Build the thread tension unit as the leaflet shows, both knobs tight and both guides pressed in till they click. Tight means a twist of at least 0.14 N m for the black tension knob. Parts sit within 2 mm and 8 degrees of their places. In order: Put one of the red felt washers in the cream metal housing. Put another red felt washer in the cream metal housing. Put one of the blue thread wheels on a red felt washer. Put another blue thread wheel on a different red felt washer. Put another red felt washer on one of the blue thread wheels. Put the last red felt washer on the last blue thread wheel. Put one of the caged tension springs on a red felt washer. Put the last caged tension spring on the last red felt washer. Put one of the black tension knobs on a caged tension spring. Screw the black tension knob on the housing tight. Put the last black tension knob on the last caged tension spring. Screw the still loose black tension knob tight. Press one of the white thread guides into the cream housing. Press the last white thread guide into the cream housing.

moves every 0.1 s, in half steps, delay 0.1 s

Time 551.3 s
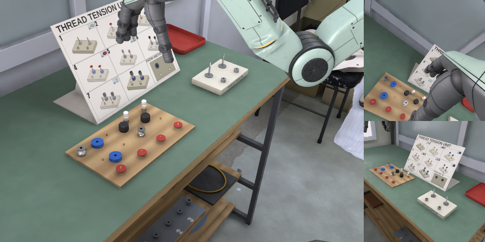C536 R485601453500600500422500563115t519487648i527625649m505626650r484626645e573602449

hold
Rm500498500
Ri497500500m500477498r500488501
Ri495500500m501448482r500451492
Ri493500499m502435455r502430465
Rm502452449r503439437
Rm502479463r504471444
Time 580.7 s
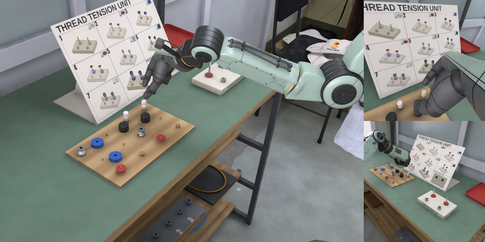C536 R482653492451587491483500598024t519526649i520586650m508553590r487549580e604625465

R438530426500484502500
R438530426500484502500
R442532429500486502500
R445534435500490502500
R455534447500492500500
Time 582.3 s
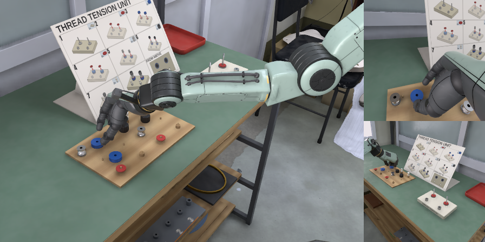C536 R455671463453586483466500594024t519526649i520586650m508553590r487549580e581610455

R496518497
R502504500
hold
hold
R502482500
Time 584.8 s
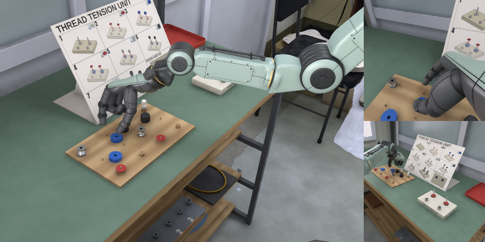C536 R462668470473587459416500554024t520526649i520586650m508553590r487549580e590617469

R502498511500462500500
R502500511500462500500
R502500511498464500500
R504500511498466500500
R505500515500468500500
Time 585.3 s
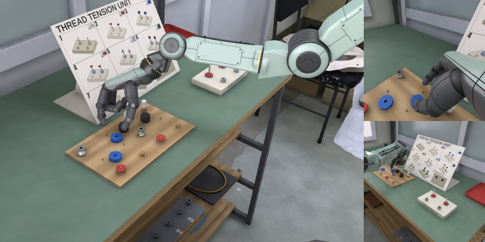C536 R463668472489587451402500522024t520526649i520586650m508553590r487549580e583611477

R507500518500474498500
R506498511500484498500
hold
hold
R500500500
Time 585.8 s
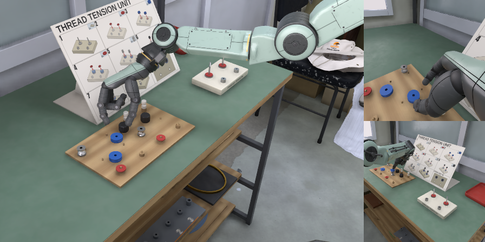C536 R465668475499587450400500502024t520526649i520586650m508553590r487549580e577603483

R500502498
R499514486
R499528471
R499534471
R499532484
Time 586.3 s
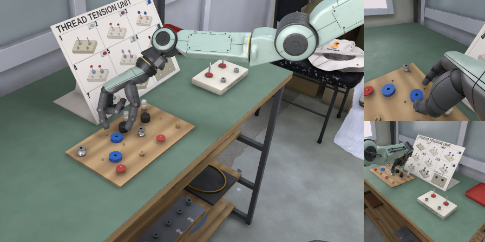C536 R465671471499587450400500503024t520526649i520586650m508553590r487549580e576603482

R499520496
R500506500
hold
hold
R500502498t500503500i500498500
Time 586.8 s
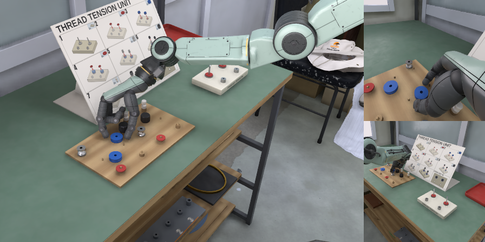C536 R464675469499587450400500503024t520526649i520586650m508553590r487549580e575602481

Rt500506500i501495500
hold
Rt499505500i500495500
Rt499505500i500495500
Rt499502499i500498499
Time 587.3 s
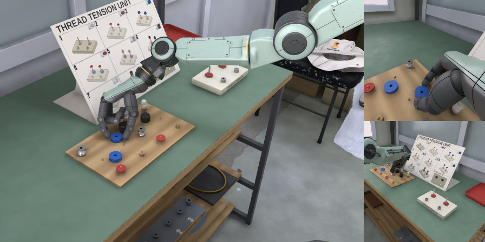C536 R465675469499587450400500503017t520531649i520581650m508553590r487549580e575602481

R500502498i500498499m500500498r500500498
Rm500500497r500500497
Rm500500496r500500497
Rr500500498
hold
R500498500
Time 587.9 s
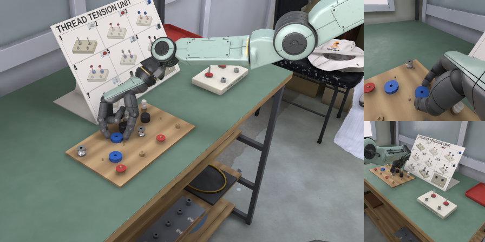C536 R465675469499587450400500503017t520531648i520581650m508553586r487549576e575602481

R500484500
R502470502500502502500
R508460512500508502500
R519456520500512500500
R526456527500514500500
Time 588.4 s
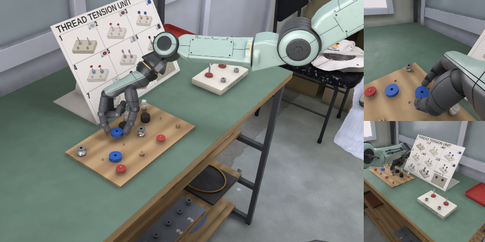C536 R465670470497587450400500506017t519531648i520581650m508553586r487549576e579607480

R532462536498520500500
R537468543498524500500
R542470548500526498500
R547470553500530498500
R549474556498534500500t501503500m500500499r500500499
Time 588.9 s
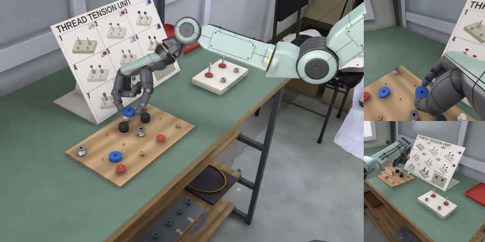C536 R474659480487587452403500526017t519531648i520581650m508553586r487549576e594618479

R547480553498536500500
R545482553500536500500
R544484551500534498500
R542486548500534498500
R542486546500536500500
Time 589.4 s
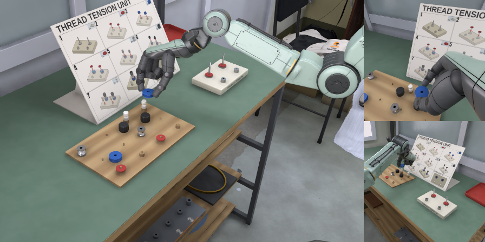C536 R486653495472586458417500556017t520531649i520581650m508553585r487549575e608626477

R542488546500536500500
R540490548500536498500
R540492548500536498500
R541496546500536498500
R539496546500536500500
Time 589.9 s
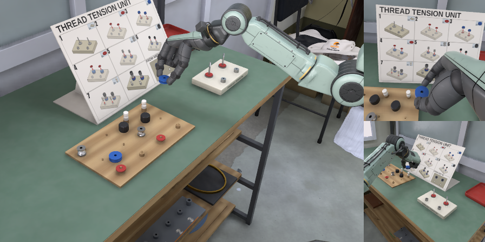C536 R497650509459586470441500581017t520531649i520581650m508553585r487549575e618630474

R539498546500536500500
R541500546502536498500
R540502548502536498500
R542502548500536498500
R542502550500536498500
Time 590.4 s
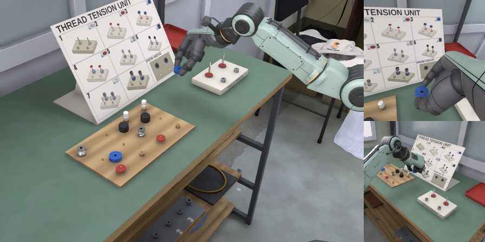C536 R508649522451586486472500596017t520531649i520581650m508553585r487549575e623632472

R543502553500536498500
R545502555500536500500
R549504558500536500500
R552506562500536498500
R553508564502534498500
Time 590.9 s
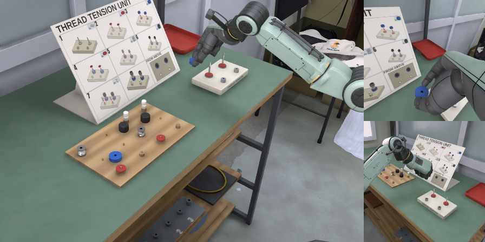C536 R521649538449586502506501600017t520531649i520581650m508553585r487549575e625632472

R551514564502530498500
R543522554500526498500
R528528536500516498500
R515526519500508498500
hold
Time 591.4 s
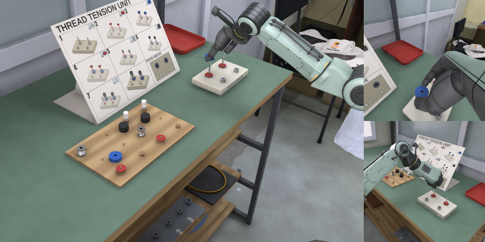C536 R533654553452586515530500595017t520531649i520581650m508553585r487549575e626632474

hold
hold
R500500500
R500502500
R500504500
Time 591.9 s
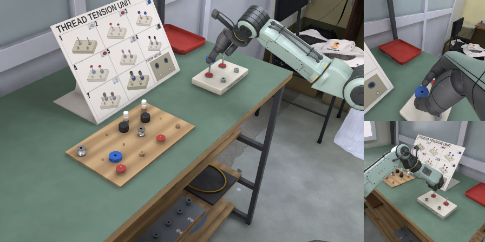C536 R534656554453587516532500595017t520531649i520581650m508553585r487549575e627632474

R500506500
R500508500
R500510500
R500512500
R500512500
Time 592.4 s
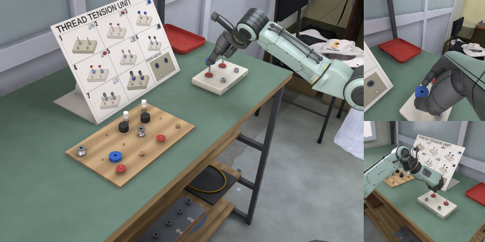C536 R534658554453587516532500595017t520531649i520581650m508553585r487549575e627632474

R500510500
R500510500
R500510500
R500512500
R500512500
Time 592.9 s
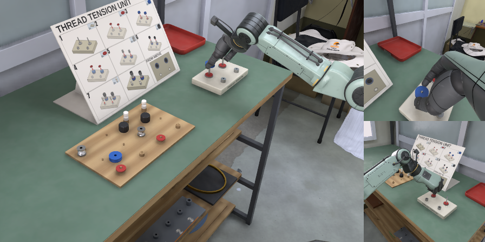C536 R534661554453587516532500595017t520531649i520581650m508553585r487549575e628633474

R500510500
R500510500
R500512500
R500512500
R500510500
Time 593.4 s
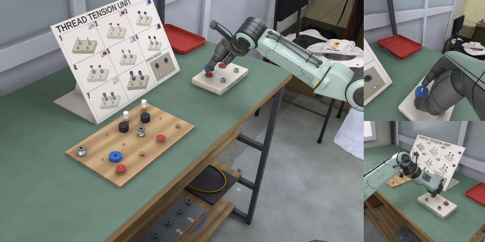C536 R534664554453587516532500595017t520531649i520581650m508553585r487549575e628633473

R500510500
R502512500
R502512500
R500510500
R500510500
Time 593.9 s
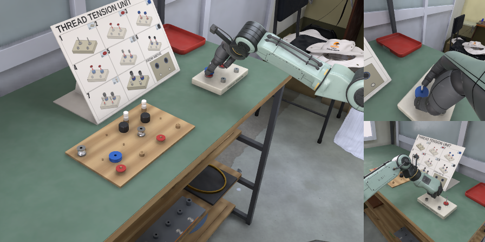C536 R534667554453587516532500595017t520531649i520581650m508553585r487549575e629633473

R500508498
R500504498
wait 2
Rt500501500i500499500
Rt500501500i500499500
Rt500499500i500501500
hold
Rt500498500i500501500
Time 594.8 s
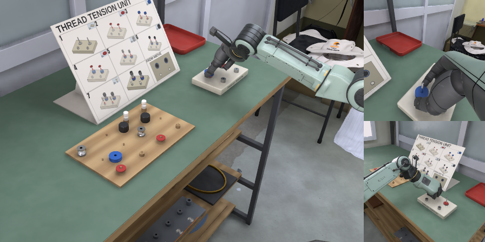C536 R534669554453587516532500595017t520531649i520582650m508553585r487549575e629633473

Ri500502500
Rt500497500i499503500
Rt500497500m500500501r500500501
Rt500497500m500500502r500500503
Ri500501500m499500503r500500504
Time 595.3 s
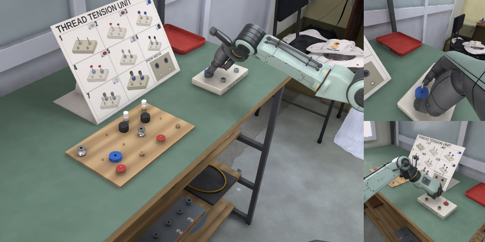C536 R534669554453587516532500595022t520528649i520585650m508553585r487549575e629633473

hold
Rm500500502
R500490500m500500502r500500501
R500472500
R495454493500498500500
